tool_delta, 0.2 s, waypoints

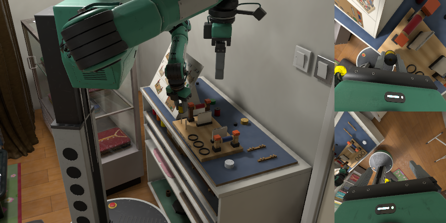R 132 353 876, 0 100 0, -14 0 -99, 110. L 48 795 1448, 14 98 17, 78 0 -63, 30. Base. Camera 911, -1 49 87, 100 2 0

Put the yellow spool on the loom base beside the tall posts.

R500500500 L496499509500500500489 B500500500
